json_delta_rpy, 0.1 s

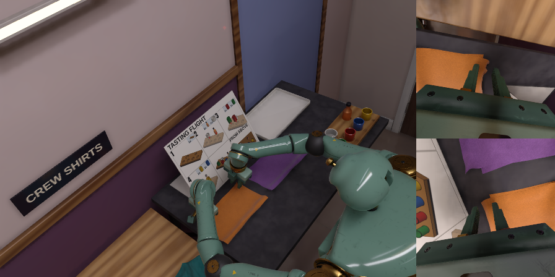R 639 -63 29, 17 0 -99, -99 1 -17, 28. L 634 149 27, 16 0 -99, 99 -3 16, 28. Base. Camera -54 662 1276, 54 -48 -69, -74 -66 -12

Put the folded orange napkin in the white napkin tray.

{"right": {"position": {"x": -8.5, "y": 0.5, "z": 11.0}, "rotation": {"roll": 0.2, "pitch": 0.3, "yaw": 0.0}, "grip": 0.30}, "left": {"position": {"x": -8.0, "y": -0.5, "z": 11.0}, "rotation": {"roll": 0.0, "pitch": 0.7, "yaw": 0.0}, "grip": 0.30}}
